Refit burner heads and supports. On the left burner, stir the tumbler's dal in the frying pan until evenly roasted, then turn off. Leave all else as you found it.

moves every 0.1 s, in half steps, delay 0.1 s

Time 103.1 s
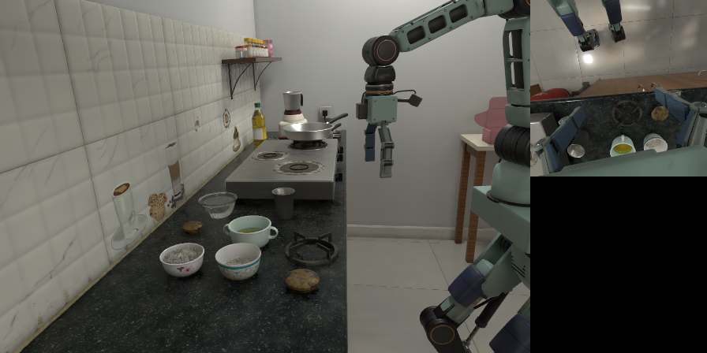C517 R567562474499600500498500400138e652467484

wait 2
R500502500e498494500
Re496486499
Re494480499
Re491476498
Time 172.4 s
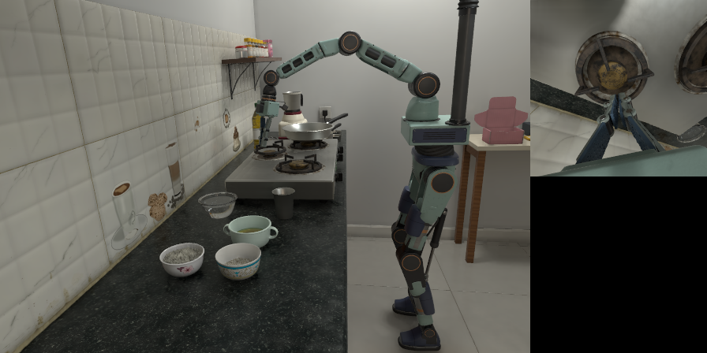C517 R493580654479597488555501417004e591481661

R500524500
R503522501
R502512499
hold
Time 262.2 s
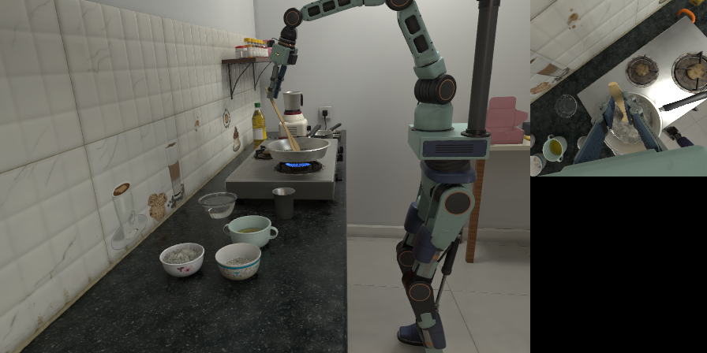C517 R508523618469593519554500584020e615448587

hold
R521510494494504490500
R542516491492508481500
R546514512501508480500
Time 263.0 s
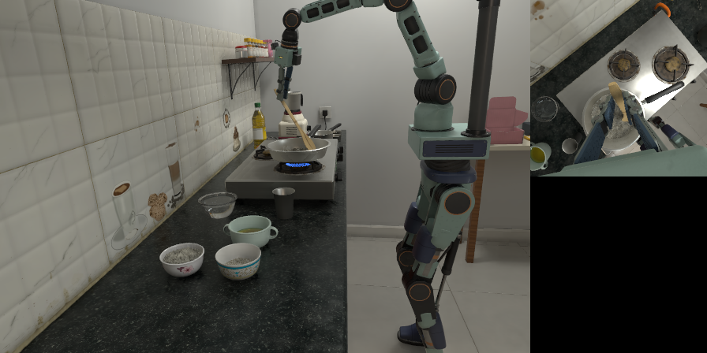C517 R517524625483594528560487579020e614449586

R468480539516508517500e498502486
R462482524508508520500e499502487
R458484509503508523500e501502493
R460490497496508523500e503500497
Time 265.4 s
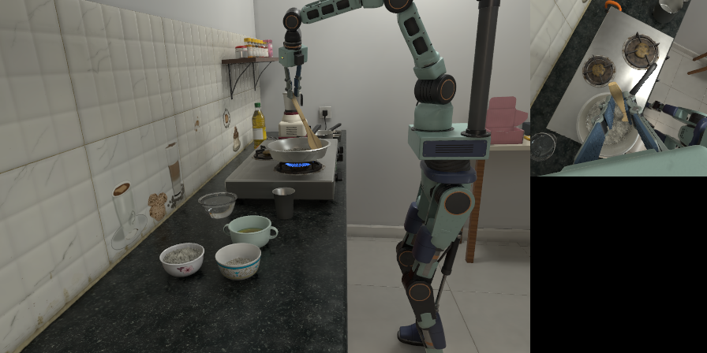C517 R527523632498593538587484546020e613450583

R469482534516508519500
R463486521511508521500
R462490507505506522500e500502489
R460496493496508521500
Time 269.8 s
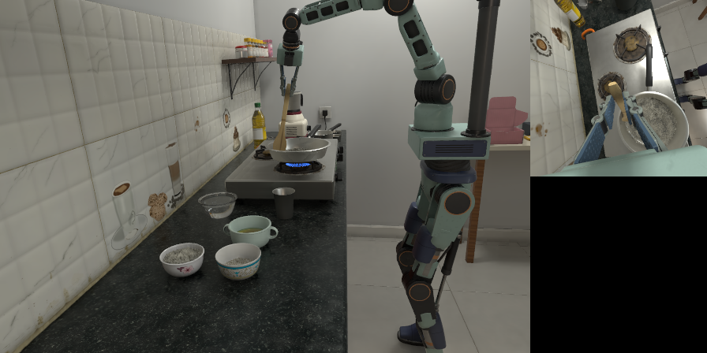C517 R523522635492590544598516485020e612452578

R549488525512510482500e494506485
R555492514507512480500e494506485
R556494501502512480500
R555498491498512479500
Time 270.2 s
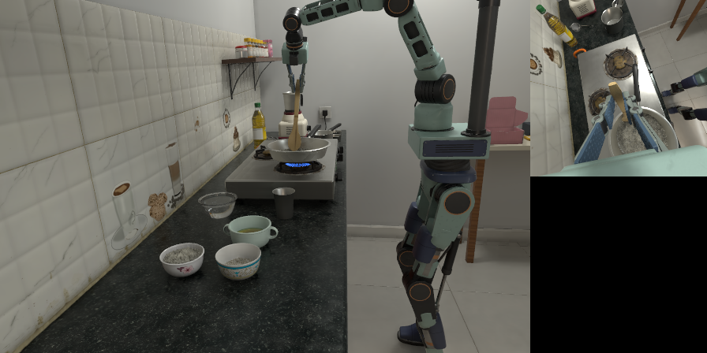C517 R534520640507586550597504478020e611452575

R552502479492512481500
R545506468487512484500
R537510459483512485500
R529512454480512489500
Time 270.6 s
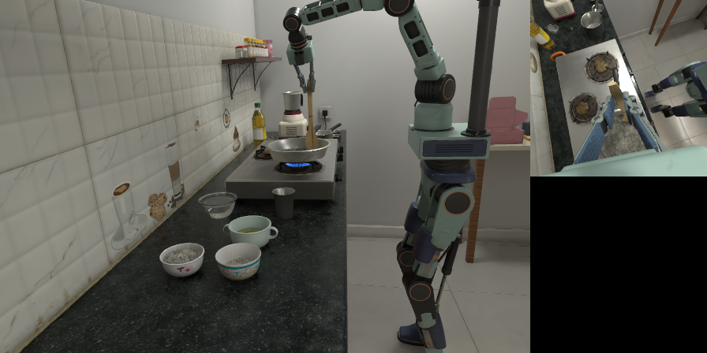C517 R545520635523587543595490470020e612452575

R516516448479512496500
R506518446479512502500
R493518447479512506500e501500502
R482518451480512510500e500502500
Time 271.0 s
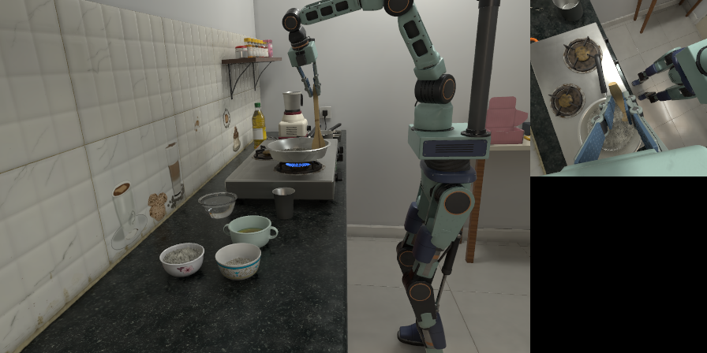C517 R548524623527592527592484464020e611452577

R469518461485512517500
R458518472489510520500
R453512487496510521500
R454506504503512523500
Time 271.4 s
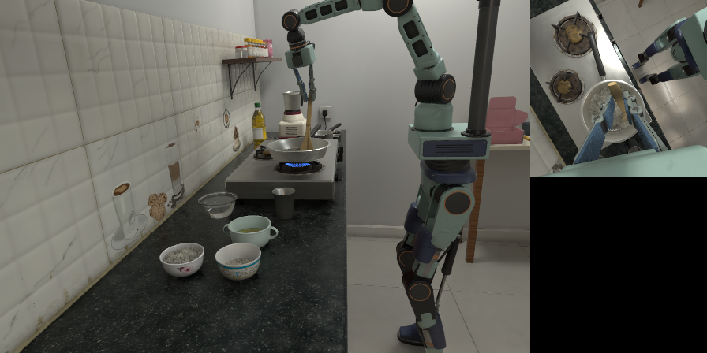C517 R541528616518597516590490458020e611452577

R461498520511512521500
R472490537516510517500
R487484547521510509500
R503480550522512502500e495508483
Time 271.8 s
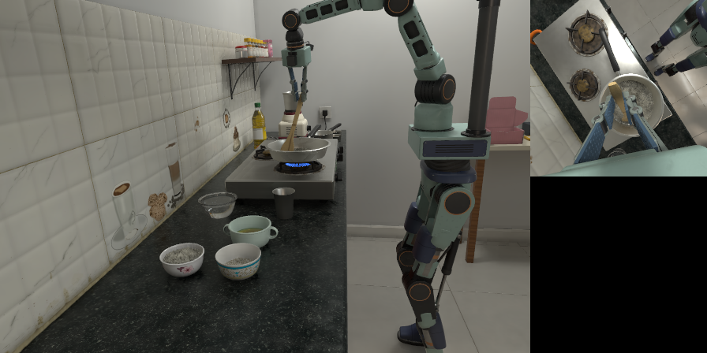C517 R533527621506597523586506450020e611452576

R522480547521512494500
R537480539519510488500
R547482526515510483500
R553484508507510480500
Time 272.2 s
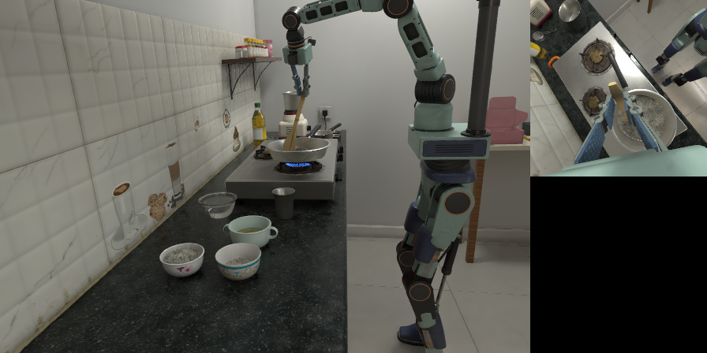C517 R539522630514592536583510444020e611453574

R549492488498510479500
R542498472491510482500
R524506458484510492500
R505510455483512501500
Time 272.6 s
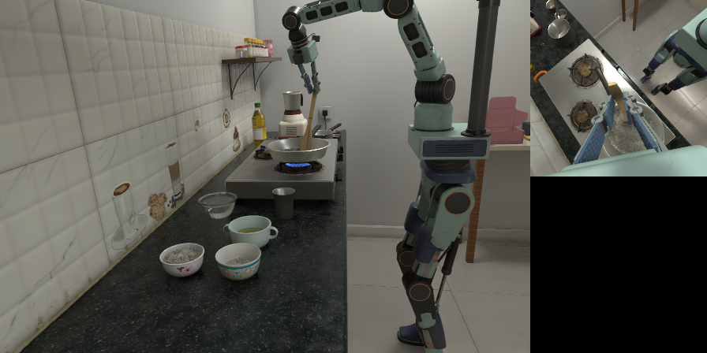C517 R548521627528590533579498439020e611454573

R486510477492510507500e495504498
R477506501503510512500e495506493
R483502507e498504496
Re502500499
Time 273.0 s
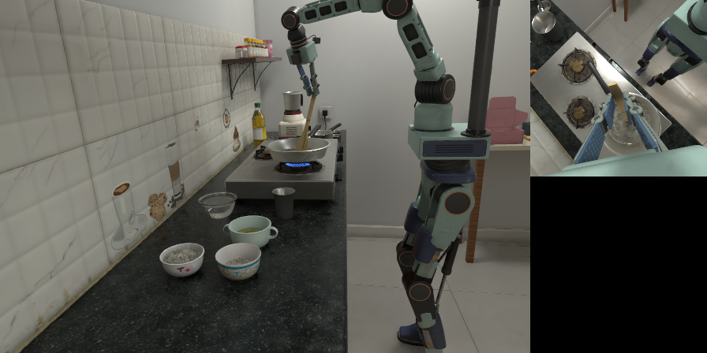C517 R546523623525593527574499433020e610454573

hold
hold
hold
hold
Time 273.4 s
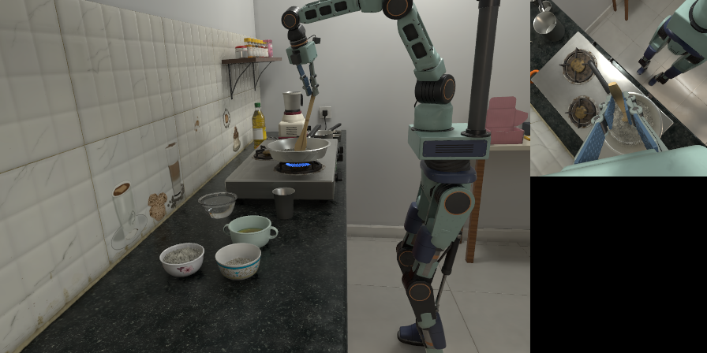C517 R545523624525593527574500433020e610454573

R489508483490496506500
R482514466481492508500
R501512465480490499500
R522504474485490489500
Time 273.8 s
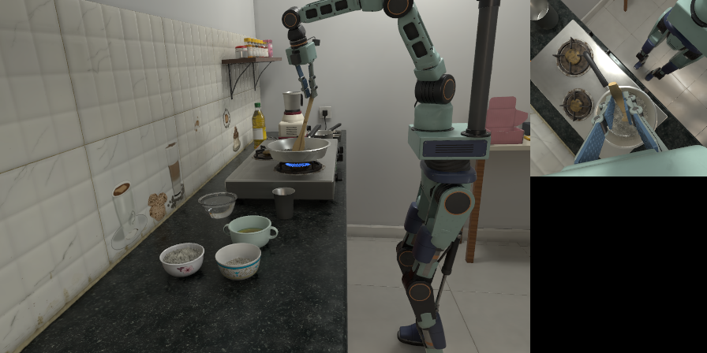C517 R544525619521596520577496436020e611453574

R536494494495490483500
R541488516502490480500
R534484531510490483500
R523484545516488487500e495506489
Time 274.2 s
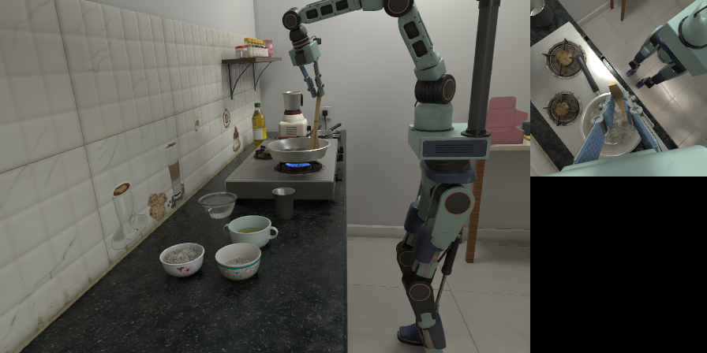C517 R551523619531593520580485442020e611452576

R505484550519488492500
R491486551521488498500
R478490552520490507500
R469492545518490512500
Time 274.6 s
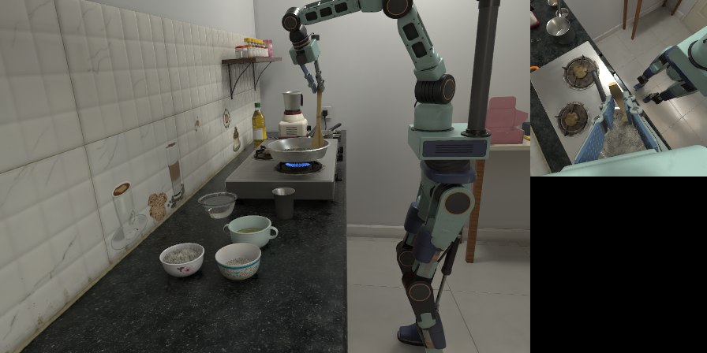C517 R551520630533588535584490447020e610453574

R459496536515488515500
R449500529511488517500
R446504516506488519500
R443506504500488522500e504498498
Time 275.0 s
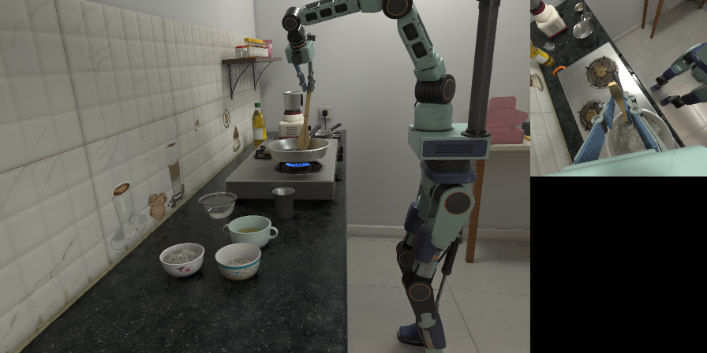C517 R542520638520587546589504454020e610454574

R445510492496488521500
R449514482491488521500
R454516471485488517500
R463518461482488514500
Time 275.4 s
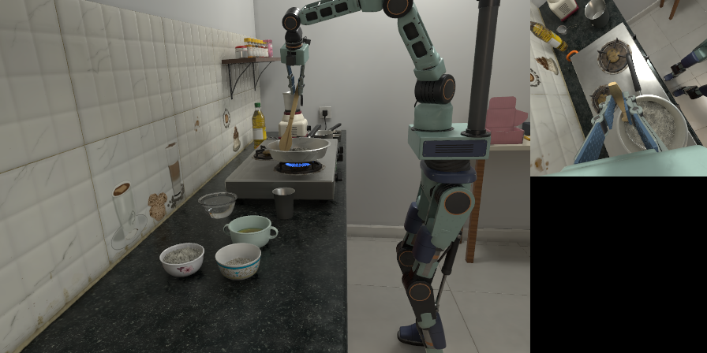C517 R530522635502590543591516461020e611453574

R473520455480488508500
R486518450477488503500
R501516450477488496500
R513516452479490491500
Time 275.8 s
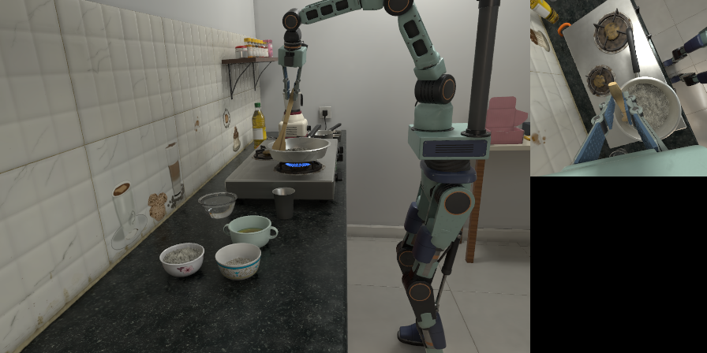C517 R526526625495596528593514467020e612451578

R526512459484490487500
R537506470486488482500e501500502
R545500484491488478500
R547496498497488477500
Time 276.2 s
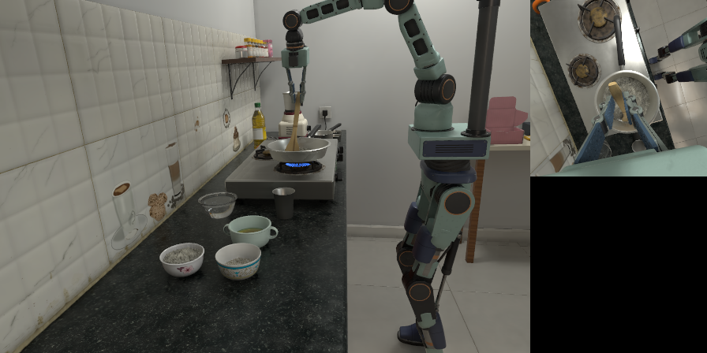C517 R532528617504598517597501474020e613451579

R547492513504488477500
R544486528509490479500
R531482539515490483500
R520482548519488488500
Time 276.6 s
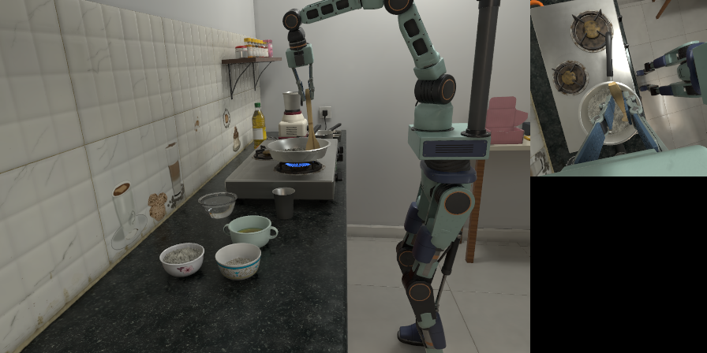C517 R542526621518596522597486482020e613451580

R503482550521488494500
R491482551522490500500
R474482547520490507500
R460486540516488513500e498502490
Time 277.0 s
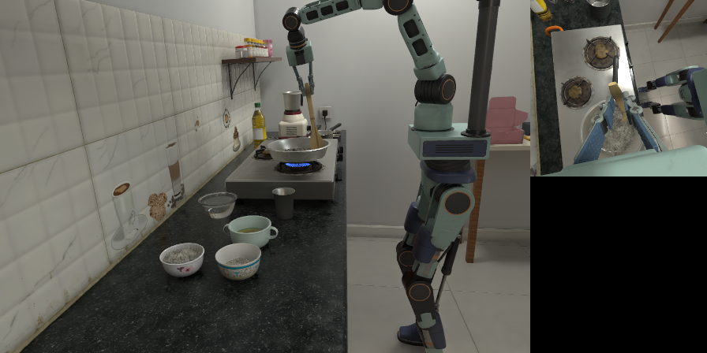C517 R541522632518591538598485488020e612451579

R450490527512488519500
R447494513506490521500
R445500499500490522500
R445506486493488520500
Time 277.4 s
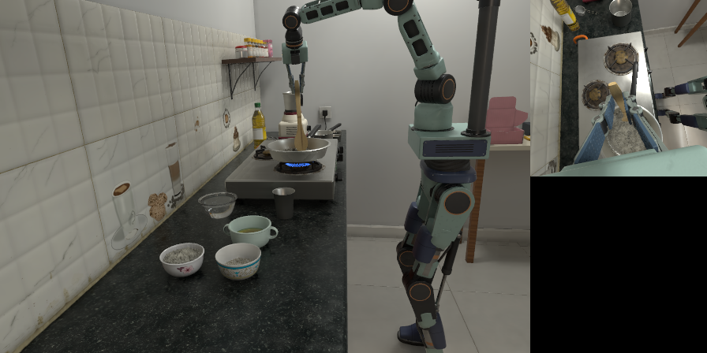C517 R531520637503589545600499495020e612451578

R454510471487488516500
R467512462483490511500
R488516455482490503500
R505518455481490495500
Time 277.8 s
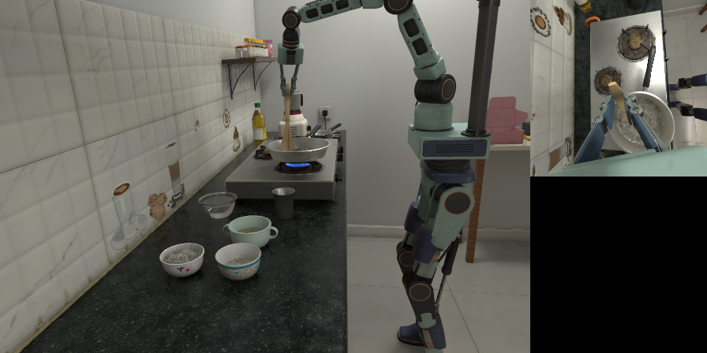C517 R522523630491593536600509503020e612450580

R525510470488490486500
R534502495497490482500
R516492517507490491500
R493486531513490501500
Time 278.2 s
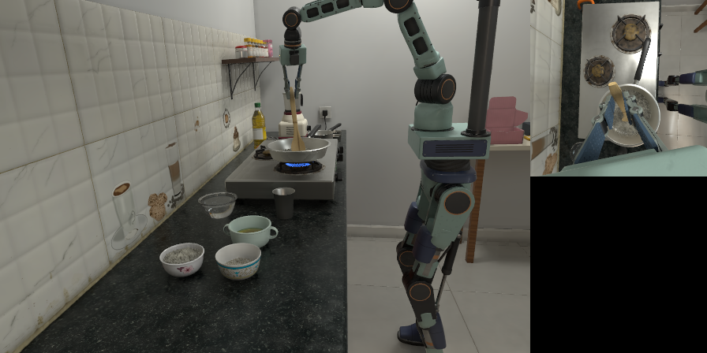C517 R527524626497595530599500510020e613450582

R488490522510494503500
hold
R498500501
hold
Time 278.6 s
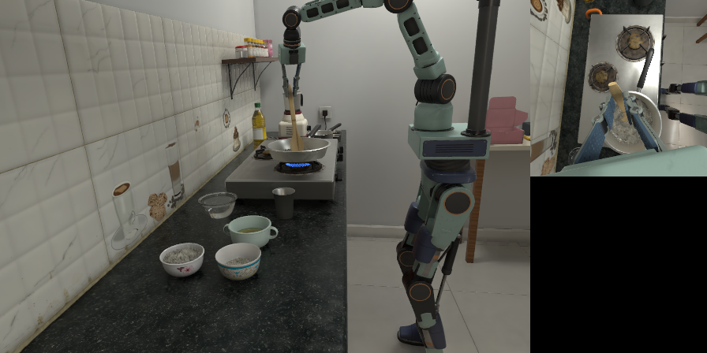C517 R525523630495594535599500514020e613450582

hold
R502510480493496499500e500502496
R500518459484492498500
R481516458484490504500
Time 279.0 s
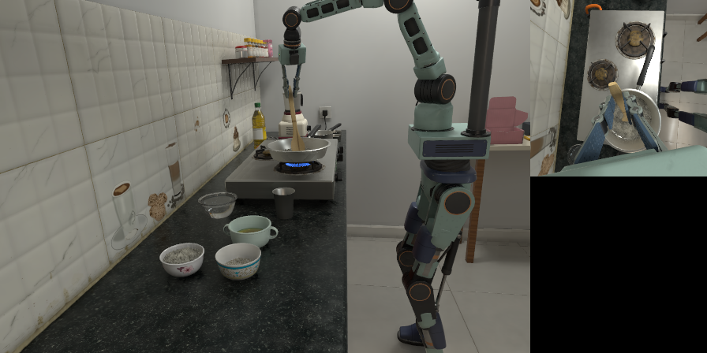C517 R525524627495595531599500516020e613450582

R458508472489492515500
R445500492496492521500
R445490514506492521500
R455484532515490520500
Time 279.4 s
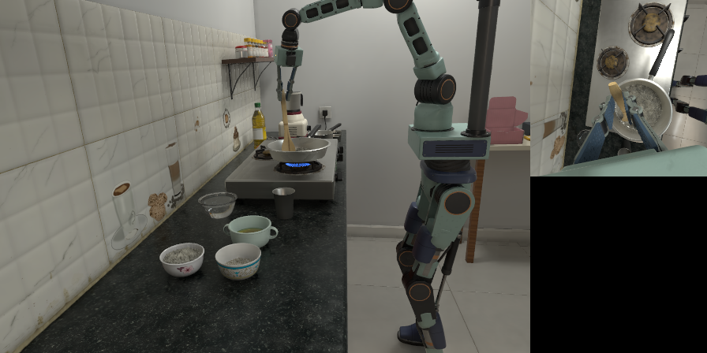C517 R516525623483595525597512522020e613450583

R467482541521490513500
R486480545523492504500
R498482544523492497500
R512484540522492491500
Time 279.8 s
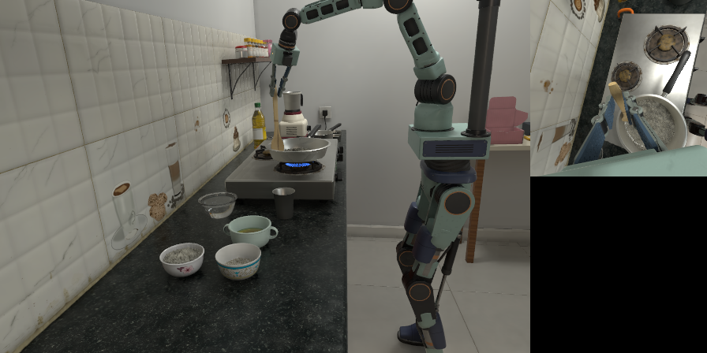C517 R511521631475589538594514530020e613450582

R523488536519492488500e499502487
R532494526515492483500
R537500515511494478500
R539504506504494477500
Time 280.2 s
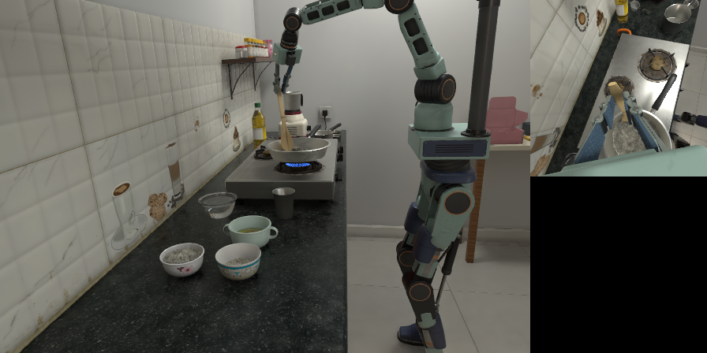C517 R516519638481586547593500537020e613450580

R541510494496492476500
R539514480491492478500
R535516469487492479500
R526520459482492483500
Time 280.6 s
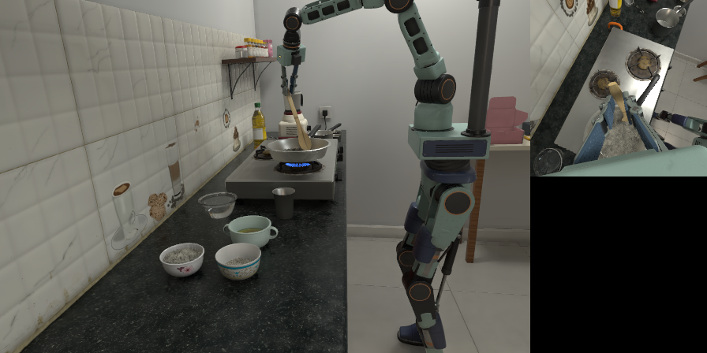C517 R524522635493590544589486543020e613450581

R520522453478494488500
R508522447475494493500
R494520442474492500500
R476516441475492508500
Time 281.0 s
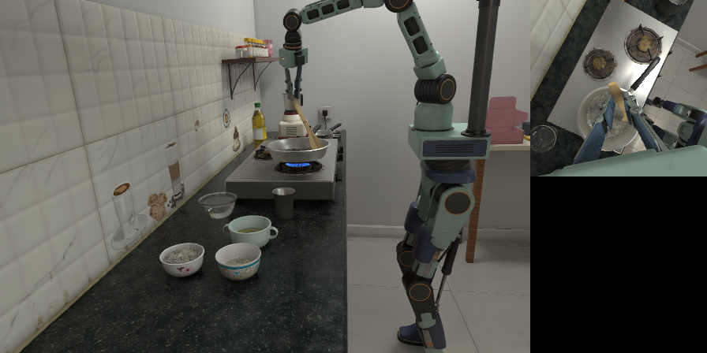C517 R528526625498596529586487550020e613449584

R464510448477492514500
R453504459482492520500
R445498471488494522500e502500499
R439490484495494526500
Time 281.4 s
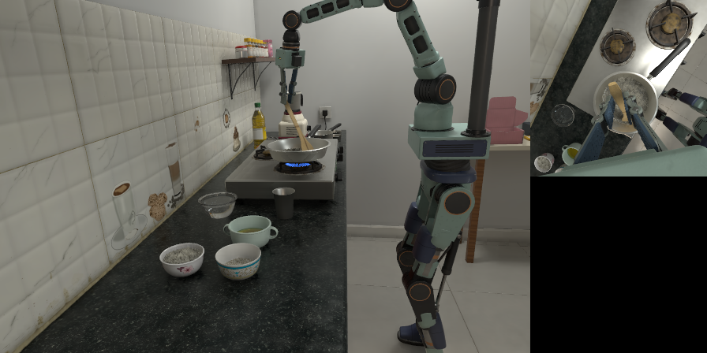C517 R519528615486598514583504556020e614449586

R435484499502492527500
R441480515508492525500
R451478529513492521500
R462478535518492517500
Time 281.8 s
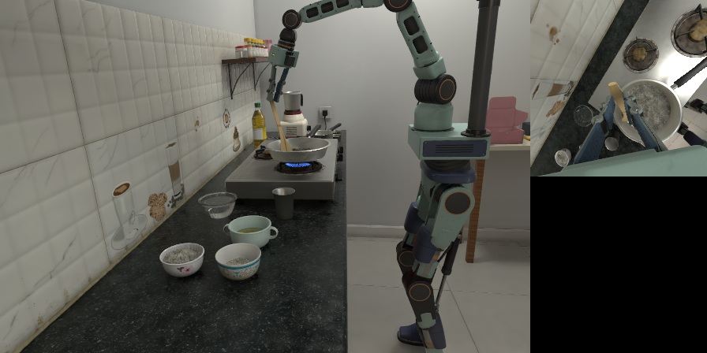C517 R506525616468594515578516561020e613449586

R473478539522492512500
R485482543524492505500
R498486544523492499500
R513492538520492492500
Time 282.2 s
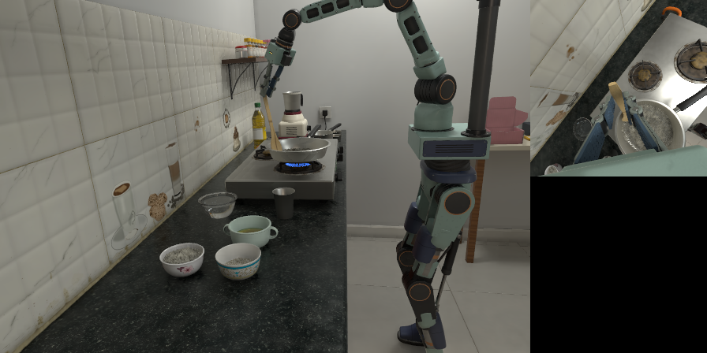C517 R501520624461588528573511568020e613449585

R527496528516492487500
R537504515511492480500
R540510503505492476500
R542514487497492477500e497502497
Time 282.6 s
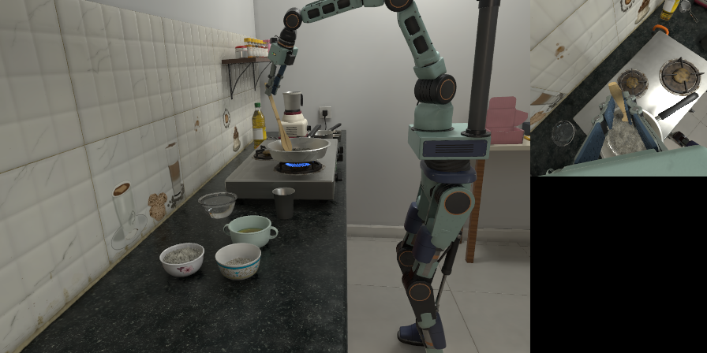C517 R507520629469588535569496573020e614449585

R540516475492492480500
R531518459484492483500
R518520449480492489500
R496514448478492498500
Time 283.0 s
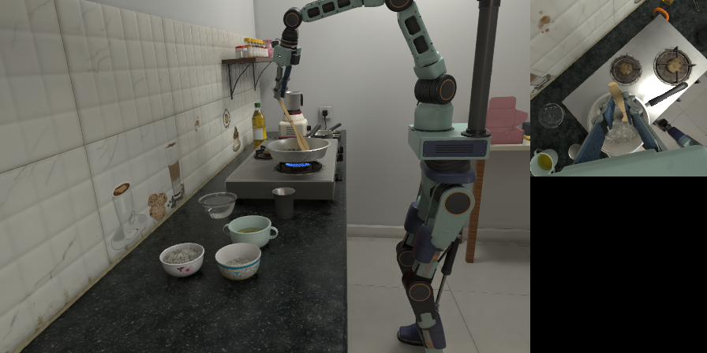C517 R515524623480594526563492577020e614449585

R474504452480492508500
R456492472490490517500
R450484494499490520500
R474486515509490511500
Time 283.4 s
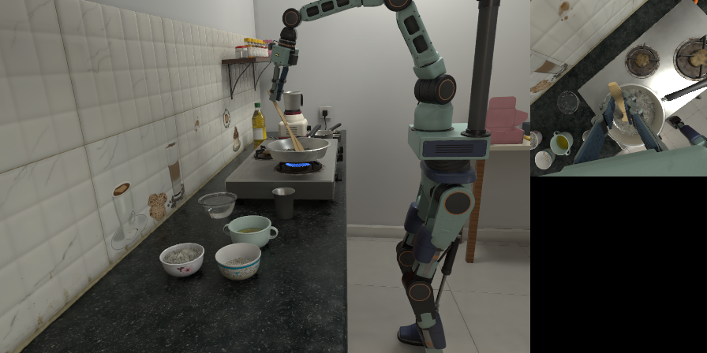C517 R508524615471595515557505582020e614448587

R498492522513492501500
R507498517509494496500
hold
R501500502500500500500
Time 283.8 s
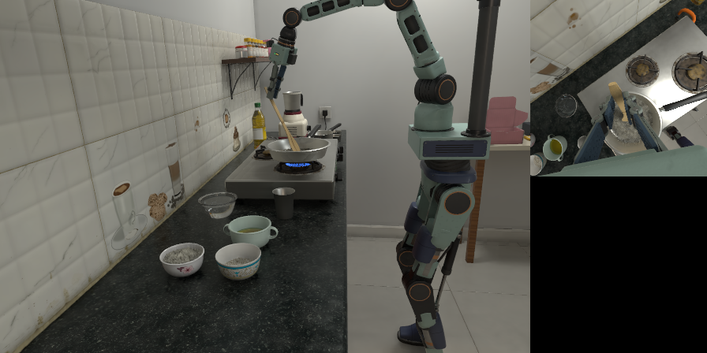C517 R507523618469593519553500585020e614448587

hold
hold
hold
hold
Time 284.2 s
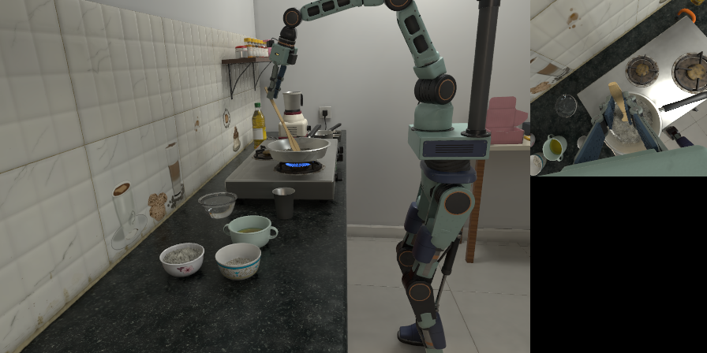C517 R507523618469593519553500585020e615448587

hold
hold
hold
R482494509501504508500
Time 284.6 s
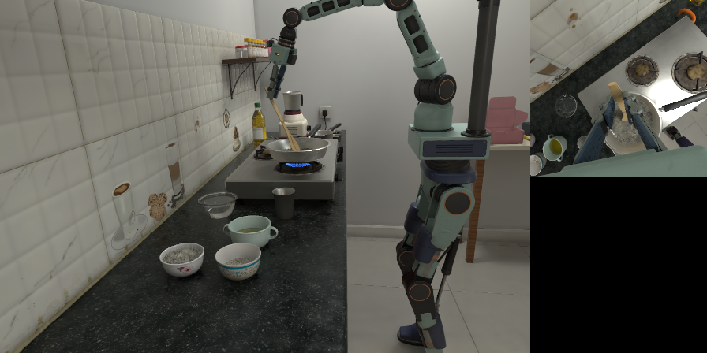C517 R507523618469593519553500585020e615448587

R469488513502508514500
R469492498495510513500
R478500477487510510500
R496510465480508504500
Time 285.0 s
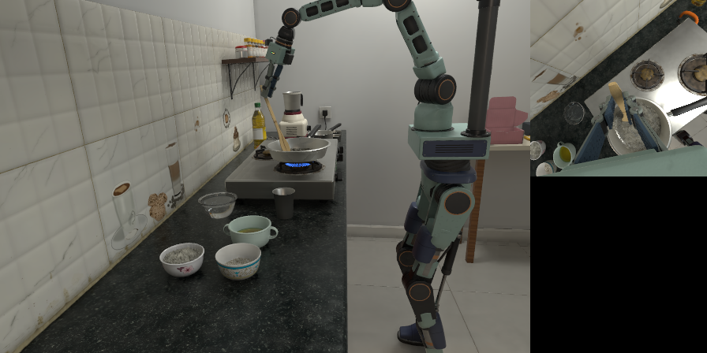C517 R502521618463591519558507581020e614449587

R516516459477508496500
R532520463480508489500e501500497
R544522471485508480500
R553522487493508477500
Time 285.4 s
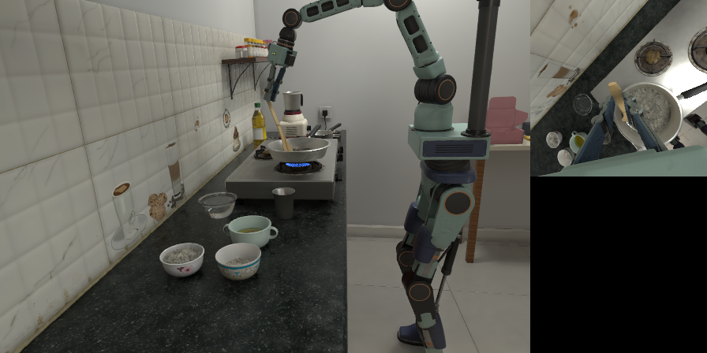C517 R506525611467594507563516576020e614448588

R561518507500508474500
R560512525509506475500
R552506537514506477500
R539498549519508484500
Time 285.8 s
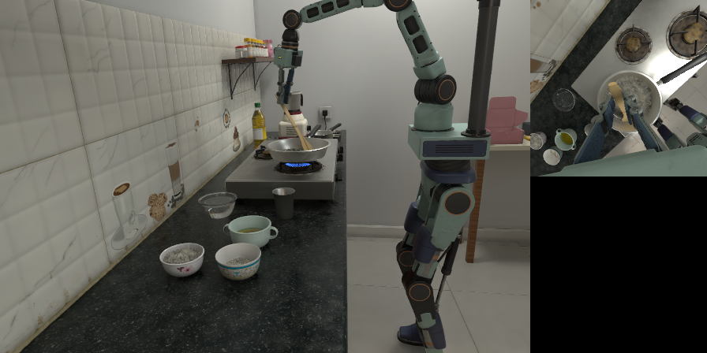C517 R518528613485598511569503572020e614448587

R528490558523508488500
R514484561526508496500
R498482559525508503500e496504484
R484478552523508508500
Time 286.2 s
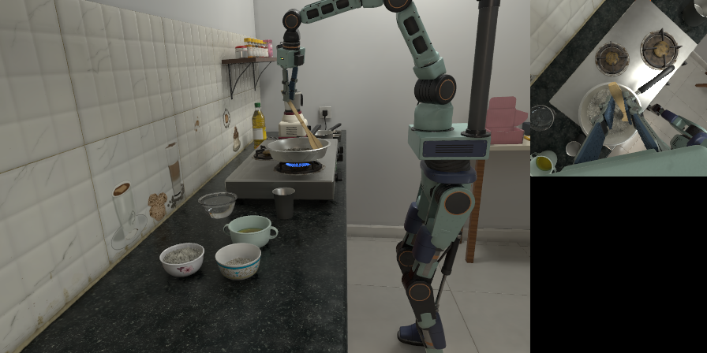C517 R523526625492596528573486567020e613449586

R473478546521508513500
R465480536516508519500
R460482525512506523500
R458484513505506524500
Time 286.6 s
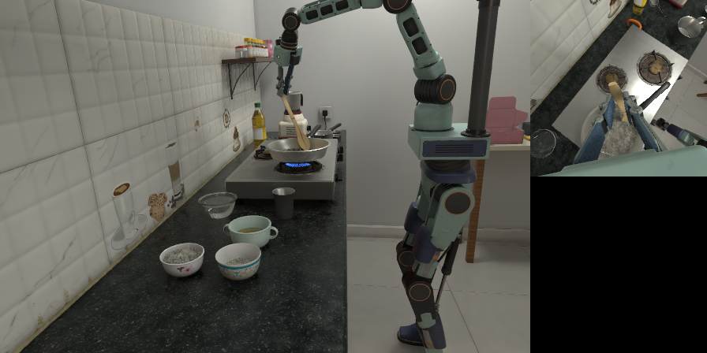C517 R517521635484590542579486560020e612450583

R458488502499508524500
R459494491492508523500
R466500479487508521500
R474504469483508518500
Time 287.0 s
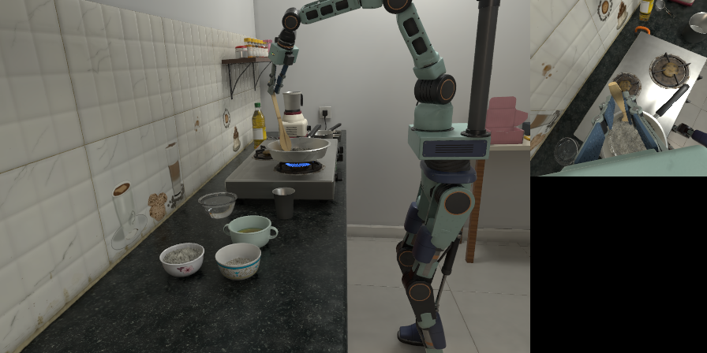C517 R508519634471587541583501556020e612450583

R485508463481508512500
R495512457478508505500
R505518455477506501500
R516520455476506495500
